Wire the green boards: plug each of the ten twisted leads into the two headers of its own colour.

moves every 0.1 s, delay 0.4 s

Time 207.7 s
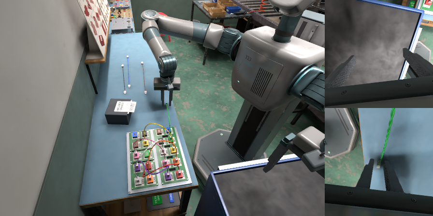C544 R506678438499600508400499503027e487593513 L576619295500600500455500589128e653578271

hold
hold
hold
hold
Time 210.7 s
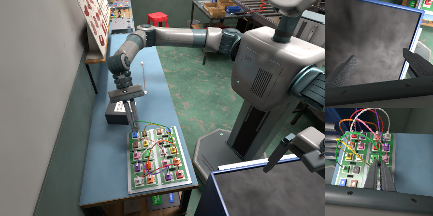C544 R475652367521578441402517487008e482604490 L576619295500600500455500589128e653578271

R507516493
R503508497
hold
hold
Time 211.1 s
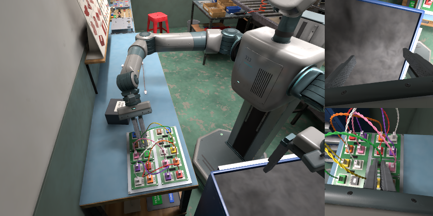C544 R481665359521578441402516487008e481610483 L576619295500600500455500589128e653578271

hold
R501499502503499500500
R501499502506499501500
R500499502512498502500
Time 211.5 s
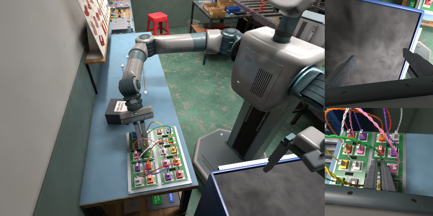C544 R482667358521578441402516487008e481612482 L576619295500600500455500589128e653578271

R500499503515498502500
R500499503515498502500
R500498503512498502500
hold
R500498502504499501500
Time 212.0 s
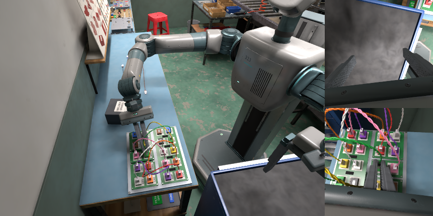C544 R482667358521583448402517487008e481608476 L576619295500600500455500589128e653578271

hold
hold
hold
R501502501499500500500
